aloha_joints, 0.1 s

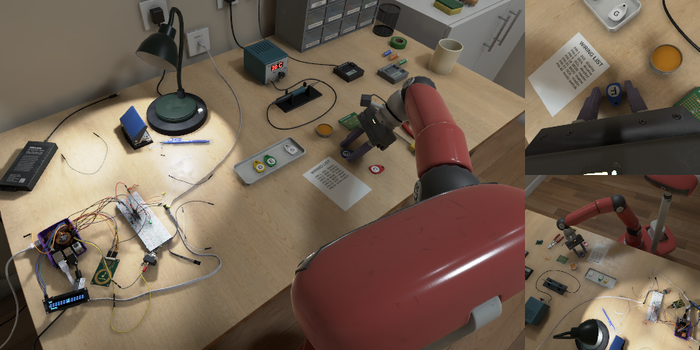R joints -26 17 -28 89 42 92 64, 498 156 17, -20 57 -80, 95 33 0, 43. Torso joints 195. Camera -178 313 693, 63 7 -77, 15 -99 3
[-0.446, 0.300, -0.496, 1.552, 0.735, 1.605, 1.108, 0.39, 0.195]

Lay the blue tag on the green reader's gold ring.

[-0.446, 0.300, -0.495, 1.551, 0.734, 1.606, 1.110, 0.03, 0.195]
